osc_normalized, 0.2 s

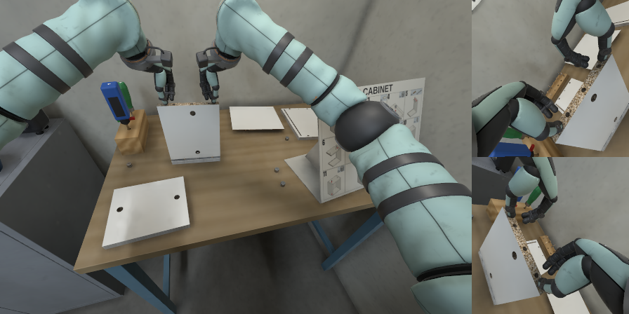R 644 -79 223, 0 0 -100, 94 35 0, 15, tips 12 27 104, 18 55 105, 4 55 106. L 655 34 222, 0 0 -100, -94 33 -1, 14, tips 12 -28 103, 17 -55 106, 3 -55 105. Base. Head -14 32. Camera 172 -22 441, 71 -21 -67, -24 -97 4

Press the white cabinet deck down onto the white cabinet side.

[-0.003, -0.001, -0.046, 0.000, 0.000, 0.000, 0.51, 0.002, -0.008, 0.001, 0.000, 0.000, 0.000, 0.000, 0.000, 0.000, -0.003, 0.005, -0.042, 0.000, 0.000, 0.000, 0.52, -0.001, 0.007, 0.000, 0.000, 0.000, 0.000, 0.000, 0.000, 0.000, 0.000, 0.000, 0.000, 0.000, 0.000]
